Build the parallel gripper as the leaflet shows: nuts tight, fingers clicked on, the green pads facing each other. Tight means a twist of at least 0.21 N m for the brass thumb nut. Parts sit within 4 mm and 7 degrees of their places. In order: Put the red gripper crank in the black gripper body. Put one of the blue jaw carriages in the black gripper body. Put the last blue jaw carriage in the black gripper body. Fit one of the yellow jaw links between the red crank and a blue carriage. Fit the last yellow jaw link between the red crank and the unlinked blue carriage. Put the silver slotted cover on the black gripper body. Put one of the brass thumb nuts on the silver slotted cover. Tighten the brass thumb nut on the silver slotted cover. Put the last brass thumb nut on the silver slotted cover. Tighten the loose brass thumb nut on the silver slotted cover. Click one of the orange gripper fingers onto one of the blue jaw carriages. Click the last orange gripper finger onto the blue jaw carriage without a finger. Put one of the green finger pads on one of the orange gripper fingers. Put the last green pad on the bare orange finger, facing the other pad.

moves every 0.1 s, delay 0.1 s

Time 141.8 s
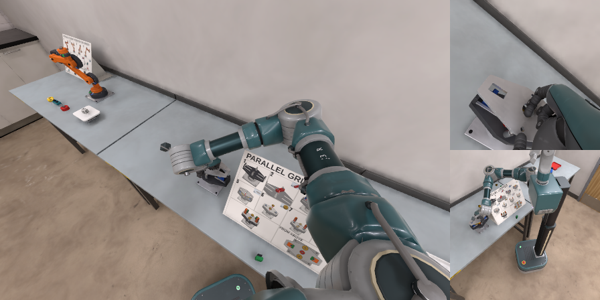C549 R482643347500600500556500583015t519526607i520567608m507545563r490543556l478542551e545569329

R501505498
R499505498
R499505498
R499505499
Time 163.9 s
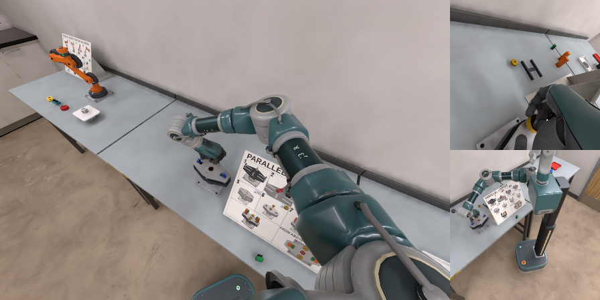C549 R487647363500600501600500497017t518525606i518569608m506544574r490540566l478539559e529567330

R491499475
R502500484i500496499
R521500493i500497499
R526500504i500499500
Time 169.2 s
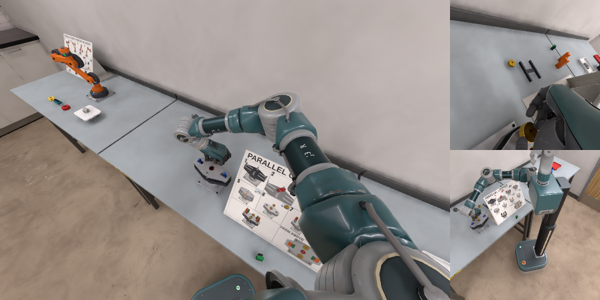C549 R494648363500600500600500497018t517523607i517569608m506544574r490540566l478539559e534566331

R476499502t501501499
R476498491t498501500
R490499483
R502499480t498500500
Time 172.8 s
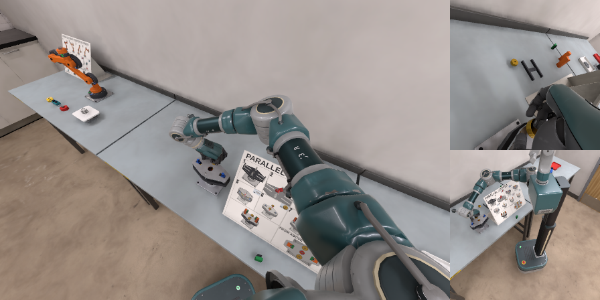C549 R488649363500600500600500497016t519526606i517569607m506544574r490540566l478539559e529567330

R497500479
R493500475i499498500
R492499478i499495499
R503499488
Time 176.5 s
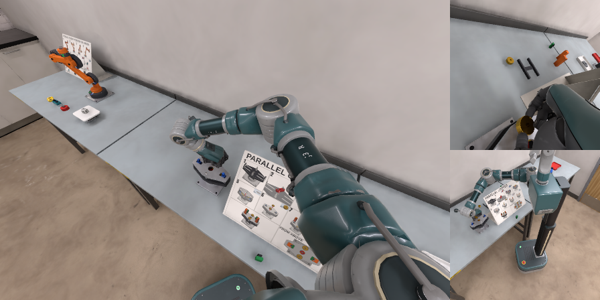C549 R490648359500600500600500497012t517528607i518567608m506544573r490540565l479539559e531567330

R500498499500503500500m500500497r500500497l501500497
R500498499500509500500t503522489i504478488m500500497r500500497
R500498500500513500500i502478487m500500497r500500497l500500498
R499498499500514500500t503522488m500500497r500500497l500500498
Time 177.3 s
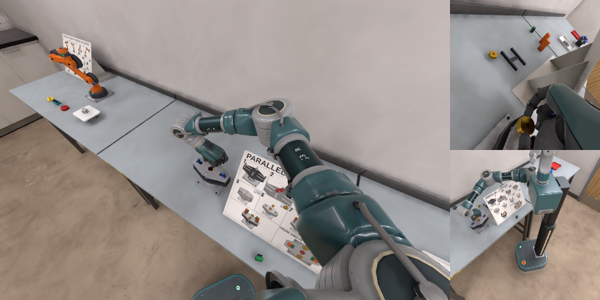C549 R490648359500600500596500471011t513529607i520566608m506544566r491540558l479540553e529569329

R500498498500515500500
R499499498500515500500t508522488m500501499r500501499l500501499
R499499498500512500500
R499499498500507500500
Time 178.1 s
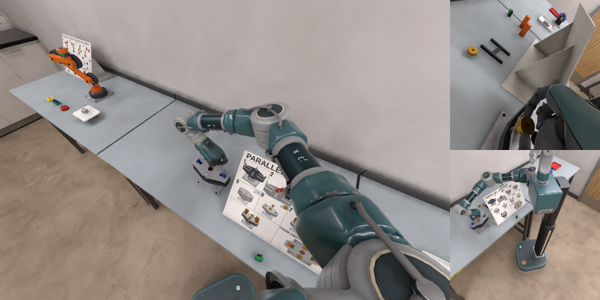C549 R490648359500600499585500447011t513529607i520566608m506545563r490543556l478542551e528571329

R499498498500509500500
R500498499500514500500
R500498499501516500500
R500498499501513500500
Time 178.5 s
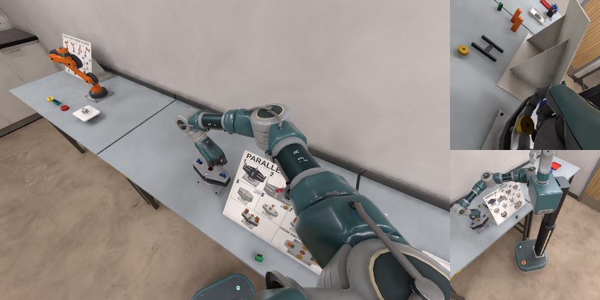C549 R490648359500600499579500439011t514529607i520566608m506545563r490543556l478542551e528572329

hold
hold
R499498499500501500500t508518492i501482490
Rt503506498i500494498
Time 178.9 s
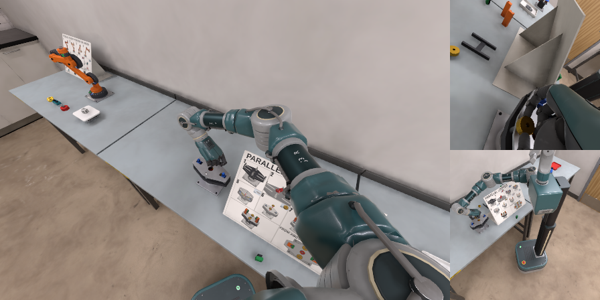C549 R490648359500600500573500431011t514529607i521566608m506545563r490543556l478542551e528572329

Rt499499500i498500500
R501499501t497498500i496502500
Rt499497500i499502499
Rt500497500i500502499
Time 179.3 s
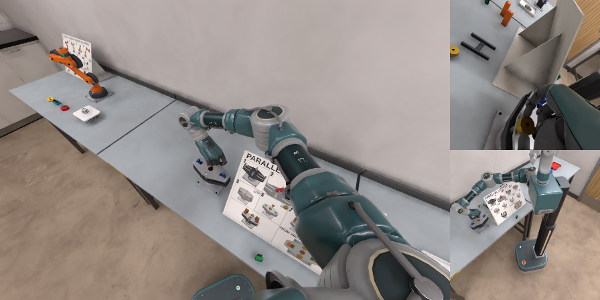C549 R490648360500600500572500431014t514528607i521568609m506545563r490543556l478542551e528573329

Rt500494500i499505499m500500502r500499501l500499501
Rt501493500i497507500m500499506r500499502l500500503
Rt502495500i497505500m500500506r500498506l500499504
Rt502498499i497502500m500500506r500499504l501497504
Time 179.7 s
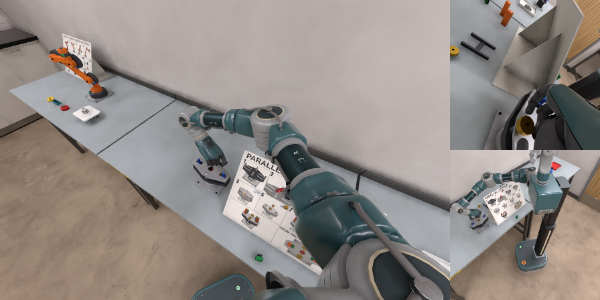C549 R490648360500600500572500431023t514520607i519574608m506544567r490542558l478542553e528572329

Rm500500505r500498504l501498504
Rm500499504r500498503l501499504
Rr500499503l500500502
Rm500500501l500500502
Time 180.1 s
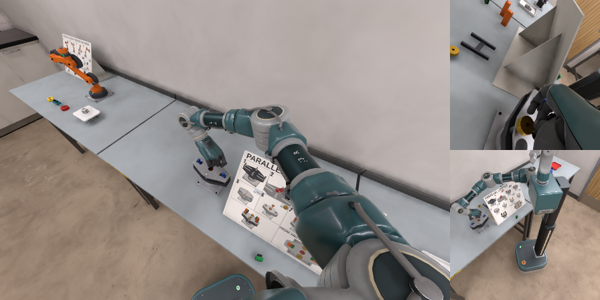C549 R490648360500600500572500431024t516520606i517575608m506543573r490539563l479539558e528573329

R500497498r500501502
R501487498e500490503
R504478500500498500500e505480504
R521484506500492500500e516481504
R539499511500486500500e525489503
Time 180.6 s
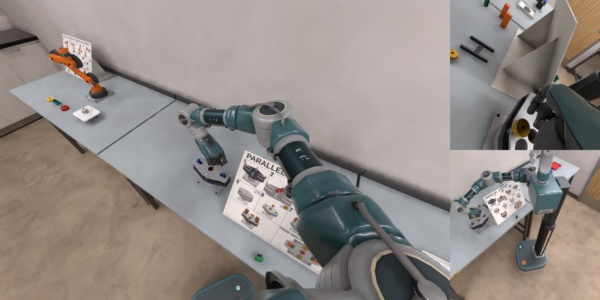C549 R490644360500600500573500431024t516520606i517575608m506544574r490540565l478539560e530568330

R551512515500482500500e531498501
R552518516500481500500e530500499
R552521516500480500500e531502497
R551519516501480500500
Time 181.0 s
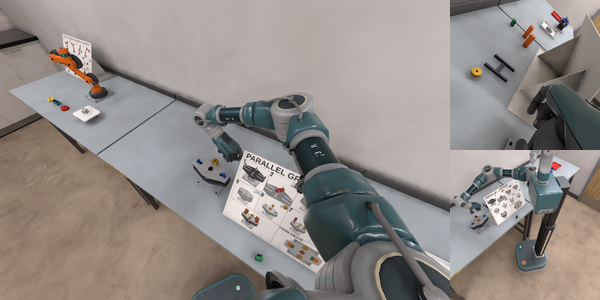C549 R508647365500600499586500450024t516520606i517575608m506544574r490540566l478539560e542566330

R551519515501481500500
R550519515501482500500
R546519514501483499500
R540518512501484499500
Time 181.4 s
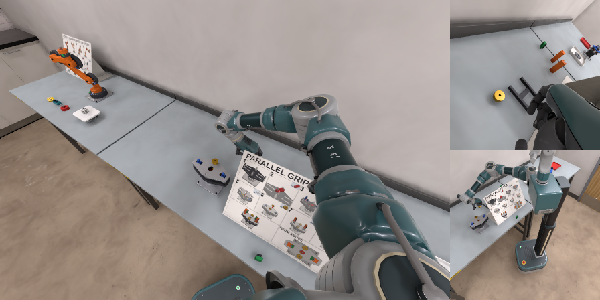C549 R530655372499600499597501475024t516520606i517575608m506544574r490540566l478539560e554566328

R533518510501487500500
R527517508500490500500
R517517504500494500500
R507516501501497500500
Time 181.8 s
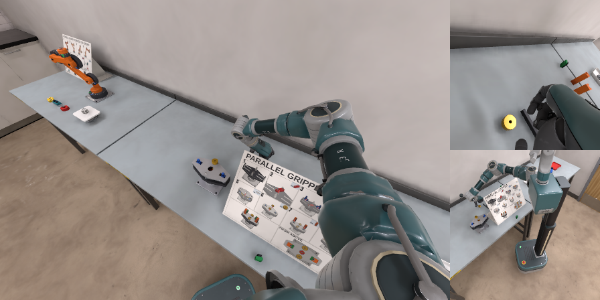C549 R544663377500600499600500494024t516520606i517575608m506544574r490540566l478539560e561568326

R501511499
hold
hold
hold
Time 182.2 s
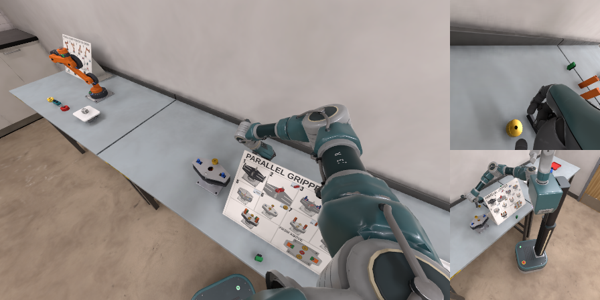C549 R546668377500600500600500496024t516520606i517575608m506544574r490540566l478539560e561570325

hold
hold
R500498498
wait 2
R499499499
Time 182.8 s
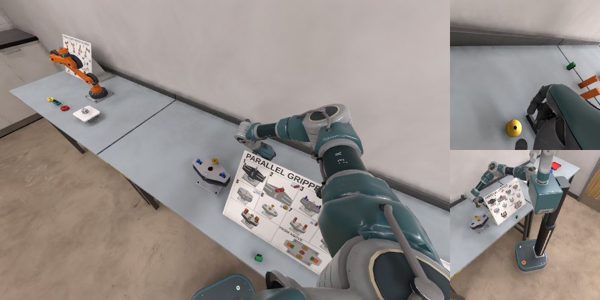C549 R547667377500600500600500496024t516520606i517575608m506544574r490540566l478539560e561570325

hold
R499500499
R501507499
R501514499
R501518499
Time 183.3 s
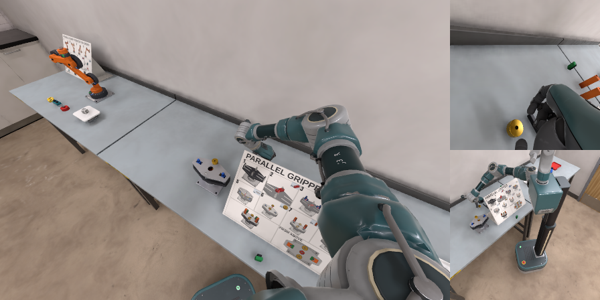C549 R547669377500600500600500496024t516520606i517575608m506544574r490540566l478539560e561571325

R501516499
R501514499
R500510499
R500506498
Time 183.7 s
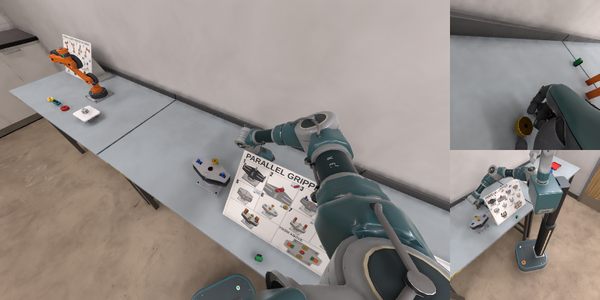C549 R547676377500600500600500496024t516520606i517575608m506544574r490540566l478539560e558575325

hold
R499499499
hold
Rt501502500i500497500
Rt501504500i500495500
Ri501495500
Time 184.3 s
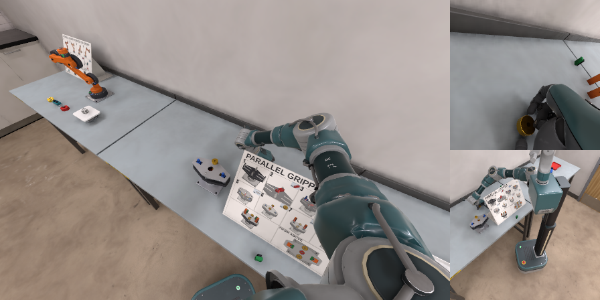C549 R547677377500600500600500496024t516520606i517574608m506544574r490540566l478539560e557577325

Ri501495500
Rt501503500i501495500
Ri500495500
Rt500503500i500495500
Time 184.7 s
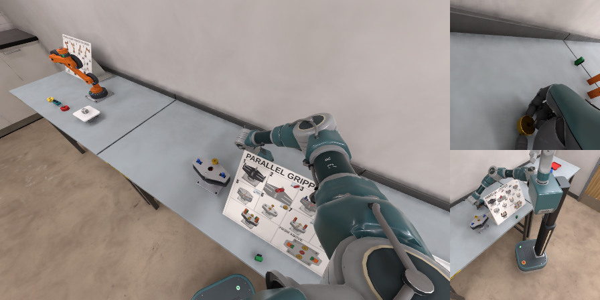C549 R547677377500600500600500496016t517524606i518567608m506544574r490540566l478539560e557577325

Ri500500499
Rt500502499i501497498l501500499
Rt500505498i501493497m500500497r500500497l501500497
Rt501508497i502490496
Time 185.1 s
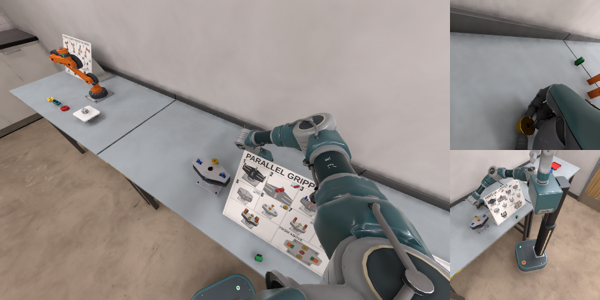C549 R547677377500600500600500496013t517526606i518565607m506544574r490540565l479539559e557577325

Rm500500497r500500497l501500497
Rt501509497i502489496m500500497r500500497l501500498
Rm500500497l500500498
Rm500500497r500500497l500500498
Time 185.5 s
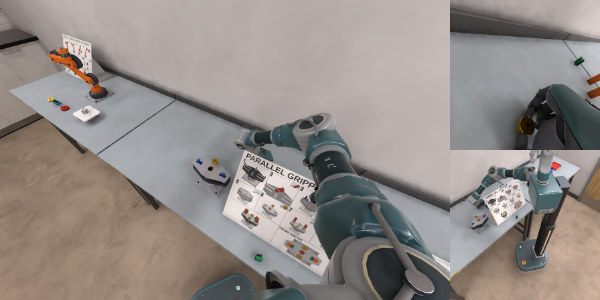C549 R547677378500600500600500496012t518527607i518565608m506544569r491540561l479539555e557577325

R500497499
R500485499m500500497r500501497l500501498
R500469499
R499451499m500500497l500501498
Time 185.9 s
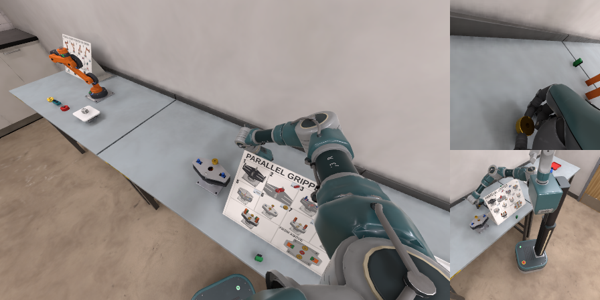C549 R547673377500600500600500496012t518527607i518564609m506544566r491540558l479540553e558575325

R496441498m500501498r499501499
R490436498
R482438498
R467450497m500501499r500501499l500501499
